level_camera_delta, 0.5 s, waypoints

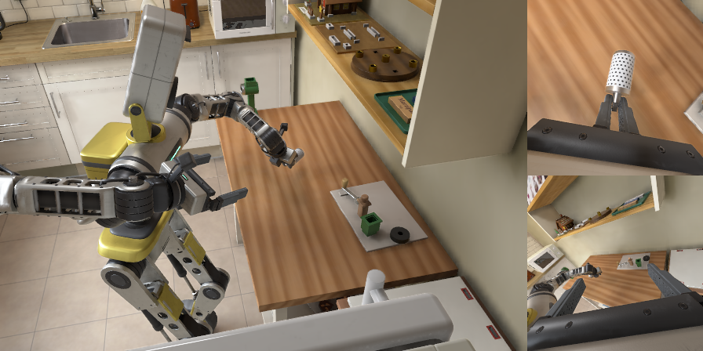R -97 562 719, 66 30 69, 67 20 -72, 110. L 67 968 1301, 30 84 46, 81 3 -59, 13. Base. Camera 1854, -1 62 79, 100 2 0

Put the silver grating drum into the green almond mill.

R500500500 L519497497504522496493
